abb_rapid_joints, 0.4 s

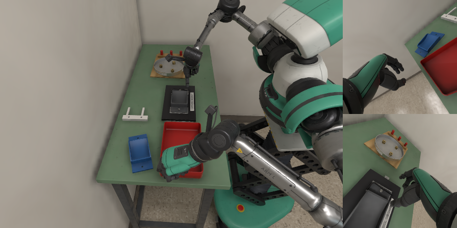R joints 130 43 -121 117 91 -106 156, 435 -229 94, 0 1 -100, 1 -100 -1, 51, tips 15 4 126, 19 95 127, 5 43 93, -10 41 66, -22 39 60. L joints 50 89 -24 125 77 -74 37, 464 332 169, 0 1 -100, -100 1 0, 21, tips 15 -29 124, 24 -65 125, 6 -64 125, -10 -40 66, -22 -39 60. Torso joints 212. Base. Camera 448 622 695, 6 -70 -71, -100 -7 -2
T_ROB_R: MoveAbsJ [129.7,43.2,-120.9,117.4,90.7,-106.0,155.8], vmax, fine, tool0;
T_ROB_R: g_MoveTo 50.7;
T_ROB_R: Set_thumb [15.0,3.5,126.1];
T_ROB_R: Set_index [19.1,95.3,127.1];
T_ROB_R: Set_middle [5.1,43.1,93.4];
T_ROB_R: Set_ring [-10.0,40.7,65.5];
T_ROB_R: Set_little [-21.6,39.1,59.6];
T_ROB_L: MoveAbsJ [50.0,89.4,-24.4,125.2,77.2,-73.6,36.7], vmax, fine, tool0;
T_ROB_L: g_MoveTo 20.9;
T_ROB_L: Set_thumb [15.1,-28.6,124.3];
T_ROB_L: Set_index [23.8,-64.6,125.2];
T_ROB_L: Set_middle [5.8,-64.5,125.4];
T_ROB_L: Set_ring [-9.7,-39.7,65.9];
T_ROB_L: Set_little [-21.7,-38.7,59.9];
Set_torso [211.8];
Set_base [0.0,0.0,0.0];

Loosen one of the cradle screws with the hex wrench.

T_ROB_R: g_MoveTo 71.5;
T_ROB_R: Set_thumb [15.5,-12.1,123.0];
T_ROB_R: Set_index [16.2,105.1,124.4];
T_ROB_R: Set_middle [6.4,43.4,74.8];
T_ROB_R: Set_ring [-10.0,40.7,65.4];
T_ROB_R: Set_little [-21.1,39.3,58.9];
T_ROB_L: g_MoveTo 20.8;
T_ROB_L: Set_thumb [15.3,-28.7,124.3];
T_ROB_L: Set_index [23.8,-63.9,125.2];
T_ROB_L: Set_middle [5.8,-64.7,125.5];
T_ROB_L: Set_ring [-9.7,-39.8,65.8];
T_ROB_L: Set_little [-21.6,-38.7,59.8];
Set_base [0.1,0.0,0.0];
